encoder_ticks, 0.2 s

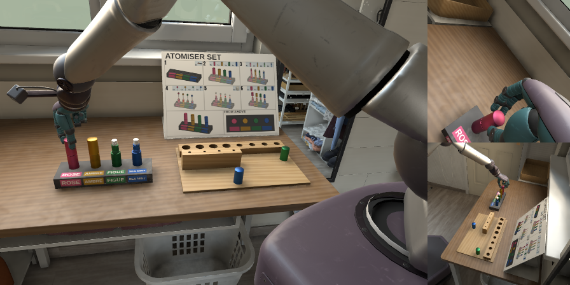R joints -32 63 -6 62 -26 21 45, 704 321 108, 3 0 -100, 99 14 3, 22, tips 14 28 124, 24 65 125, 5 65 125, -10 43 56, -22 42 51. Torso joints 678. Camera -31 339 479, 76 -45 -47, -48 -87 7
1682,2766,1975,2751,1754,2287,2555,22,14,28,124,24,65,125,5,65,125,-10,43,56,-22,42,51,678

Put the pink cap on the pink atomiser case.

1686,2739,1984,2759,1757,2305,2543,34,14,23,124,24,72,125,5,72,125,-10,41,62,-21,39,54,678
